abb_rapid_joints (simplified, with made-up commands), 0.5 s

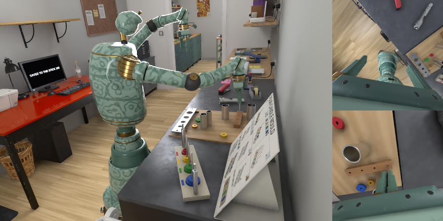R joints 77 21 -44 48 88 -124 -89, 651 -299 99, 6 -6 -100, 57 82 -1, 5. L joints 135 24 -102 86 164 -120 101, 474 111 368, 0 0 -100, 0 -100 0, 110. Torso joints 313. Base. Camera -3 -1360 569, 19 90 -38, 97 -24 -8
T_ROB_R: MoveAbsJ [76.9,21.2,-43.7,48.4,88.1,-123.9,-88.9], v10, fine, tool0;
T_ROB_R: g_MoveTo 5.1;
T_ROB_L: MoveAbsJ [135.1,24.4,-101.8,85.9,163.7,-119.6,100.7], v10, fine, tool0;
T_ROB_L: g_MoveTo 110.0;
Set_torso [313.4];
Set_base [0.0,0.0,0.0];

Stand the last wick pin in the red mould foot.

T_ROB_R: MoveAbsJ [78.3,21.7,-43.2,49.9,91.1,-128.2,-85.9], v20, fine, tool0;
T_ROB_R: g_MoveTo 0.0;
